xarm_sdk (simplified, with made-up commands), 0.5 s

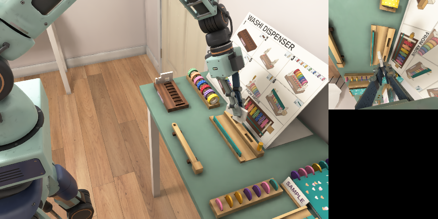R 639 0 114, 20 -45 -87, 92 39 0, 7. Base. Camera 212 -503 672, 25 70 -67, 94 -34 0
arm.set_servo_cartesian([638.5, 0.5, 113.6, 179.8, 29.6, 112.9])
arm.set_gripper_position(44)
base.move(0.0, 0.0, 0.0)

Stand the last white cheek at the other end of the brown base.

arm.set_servo_cartesian([599.4, 58.3, 114.3, 180.0, 29.0, 134.1])
arm.set_gripper_position(2)
base.move(-0.3, -0.2, 0.0)
